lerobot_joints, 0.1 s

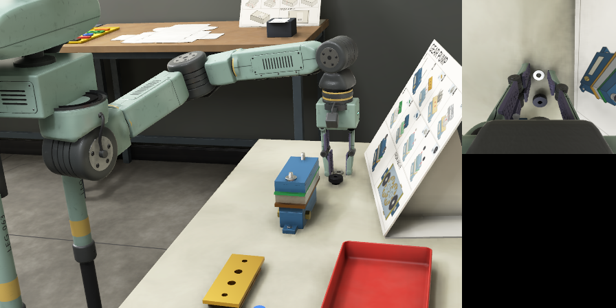R joints -77 101 81 91 79 98 74, 690 275 879, 0 0 -100, 100 0 0, 31. Torso joints 574. Base. Camera 920 -1076 1406, -31 89 -34, 95 31 -7
{"j1.pos": -77.2, "j2.pos": 100.5, "j3.pos": 81.0, "j4.pos": 91.0, "j5.pos": 79.2, "j6.pos": 98.5, "j7.pos": 74.5, "grip.pos": 26, "t1.pos": 574.3, "forward.pos": 0.0, "left.pos": 0.0, "turn_left.pos": 0.0}

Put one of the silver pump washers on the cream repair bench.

{"j1.pos": -76.8, "j2.pos": 102.2, "j3.pos": 79.5, "j4.pos": 89.6, "j5.pos": 77.7, "j6.pos": 100.1, "j7.pos": 74.9, "grip.pos": 26, "t1.pos": 574.4, "forward.pos": -0.1, "left.pos": 0.0, "turn_left.pos": 0.0}
